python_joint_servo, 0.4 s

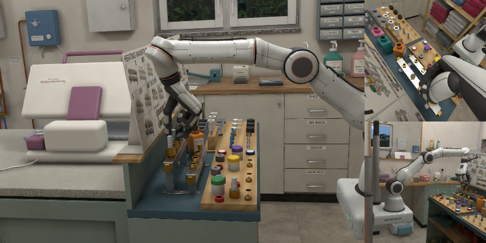R joints -6 43 45 -66 133 115, 733 -25 1040, 40 -7 -92, -85 -41 -34, 9, tips 20 51 177, 34 76 177, 10 85 179, -14 61 80, -31 59 73. Torso joints 442. Base. Camera 450 1349 1435, 17 -95 -25, -98 -17 -5
arm.servo_j([-0.097, 0.749, 0.780, -1.145, 2.315, 2.002])
arm.gripper.move(0.009)
arm.move_thumb(0.020, 0.051, 0.177)
arm.move_index(0.034, 0.076, 0.177)
arm.move_middle(0.010, 0.085, 0.179)
arm.move_ring(-0.014, 0.061, 0.080)
arm.move_little(-0.031, 0.059, 0.073)
torso.move(0.442)
base.move(0.000, 0.000, 0.000)

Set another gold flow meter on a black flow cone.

arm.servo_j([-0.097, 0.738, 0.804, -1.118, 2.278, 1.998])
arm.gripper.move(0.012)
arm.move_thumb(0.020, 0.049, 0.177)
arm.move_index(0.033, 0.077, 0.177)
arm.move_middle(0.009, 0.087, 0.179)
arm.move_little(-0.032, 0.059, 0.073)
